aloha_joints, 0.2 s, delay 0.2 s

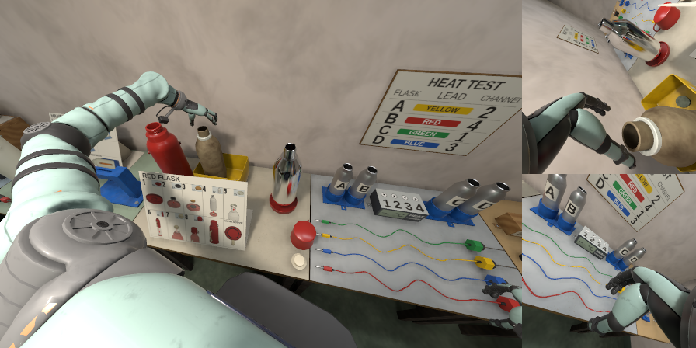R joints -2 97 -30 123 46 -42 82, 354 -428 223, 0 0 -100, 99 -12 0, 54, tips 13 6 104, 17 73 105, 3 73 105. L joints 39 83 -35 71 131 -64 -59, 526 526 358, 33 23 -92, -57 82 0, 78, tips 12 6 105, 18 -84 106, 4 -84 105. Torso joints 355. Base. Head 27 47. Camera 79 36 744, 59 31 -75, 45 -89 -1
[0.683, 1.446, -0.602, 1.235, 2.281, -1.110, -1.026, 0.97, 0.012, 0.006, 0.105, 0.018, -0.084, 0.106, 0.004, -0.084, 0.105, -0.041, 1.696, -0.518, 2.143, 0.795, -0.725, 1.426, 0.67, 0.013, 0.006, 0.104, 0.017, 0.073, 0.105, 0.003, 0.073, 0.105, 0.355, 0.000, 0.000, 0.000, 0.466, 0.818]

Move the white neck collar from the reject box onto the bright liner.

[0.655, 1.434, -0.590, 1.203, 2.248, -1.056, -1.068, 0.97, 0.013, 0.006, 0.105, 0.018, -0.084, 0.106, 0.004, -0.085, 0.105, -0.041, 1.697, -0.518, 2.144, 0.795, -0.726, 1.427, 0.67, 0.013, 0.006, 0.105, 0.017, 0.072, 0.105, 0.003, 0.072, 0.105, 0.355, 0.000, 0.000, 0.000, 0.465, 0.818]
